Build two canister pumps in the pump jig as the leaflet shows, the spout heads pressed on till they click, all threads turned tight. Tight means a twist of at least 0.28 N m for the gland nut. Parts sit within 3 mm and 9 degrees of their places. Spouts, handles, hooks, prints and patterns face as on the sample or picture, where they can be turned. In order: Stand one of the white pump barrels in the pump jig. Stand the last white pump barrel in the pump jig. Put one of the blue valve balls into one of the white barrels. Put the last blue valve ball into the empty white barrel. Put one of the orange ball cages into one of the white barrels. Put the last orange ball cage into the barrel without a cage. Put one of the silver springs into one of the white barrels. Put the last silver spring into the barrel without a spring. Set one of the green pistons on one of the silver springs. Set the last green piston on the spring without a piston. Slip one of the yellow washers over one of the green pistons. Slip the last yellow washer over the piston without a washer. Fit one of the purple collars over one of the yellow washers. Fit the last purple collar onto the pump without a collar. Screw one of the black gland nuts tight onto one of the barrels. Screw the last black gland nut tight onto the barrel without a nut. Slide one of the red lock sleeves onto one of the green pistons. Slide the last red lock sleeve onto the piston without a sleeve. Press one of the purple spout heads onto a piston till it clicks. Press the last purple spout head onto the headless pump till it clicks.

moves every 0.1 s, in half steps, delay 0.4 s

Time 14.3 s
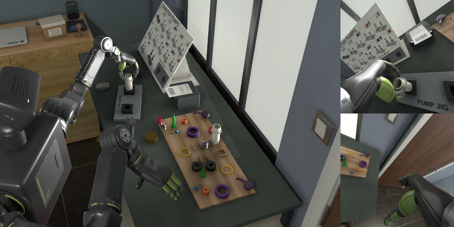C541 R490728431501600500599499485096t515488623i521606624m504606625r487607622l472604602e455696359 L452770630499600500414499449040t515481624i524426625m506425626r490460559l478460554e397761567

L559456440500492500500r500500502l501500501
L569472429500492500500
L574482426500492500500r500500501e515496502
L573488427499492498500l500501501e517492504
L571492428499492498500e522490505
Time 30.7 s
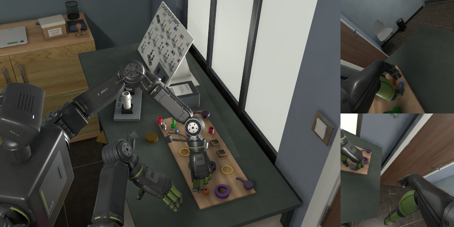C541 R490741431501600500599499485096t515488623i521606624m504606625r487607622l472604602e455709360 L523789483500600500480500598028t515475625i524432625m507432626r490460566l478461559e465708544

Lt500499499
hold
hold
L497502499
L497500499t500496500i500504500m500505500
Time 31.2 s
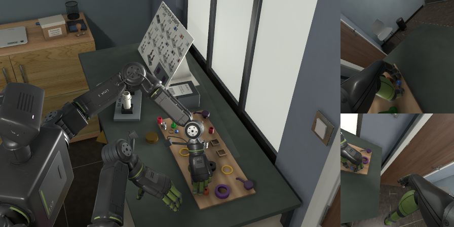C541 R490740431501600500599499485096t515488623i521606624m504606625r487607622l472604602e455709360 L523793483500600500479500598028t515475625i524432625m507432625r490460566l478461559e466710544

L497498499
Li500504500
Lt500497500i500504500m500505500
Lt500496500i500504500m500505500
Li500505500m500505500
Lt500496500i500505500m500505500
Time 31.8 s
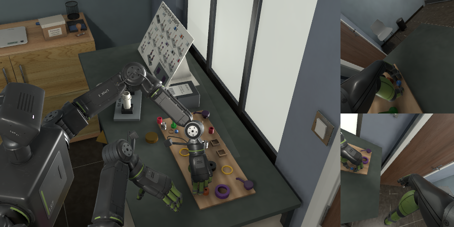C541 R490741431501600500599499485096t515488623i521606624m504606625r487607622l472604602e456709360 L523793483500600500480500598022t515472624i524435625m507436625r490460566l478461559e466711544

Lt500501500i500505500m499500500
Li500505500m500499500
Lt500498500i499501500m500501500
Lt500493499i499501499m500504499r500500499l500500499
Lr500500497l501500498
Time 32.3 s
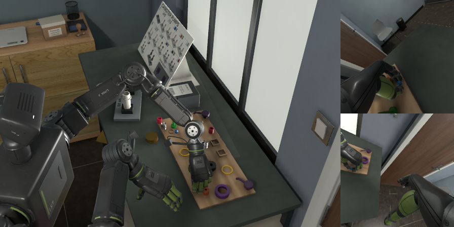C541 R490741431501600500599499485096t515488623i521606624m504606625r487607622l472604602e455709360 L523793483500600500480500598013t515469624i524440625m507441625r490460566l478461559e466710545

L497496499i500502499l501500497
L485484502r500500497
L470468509l500499498
L444460523r500499498
L421462536
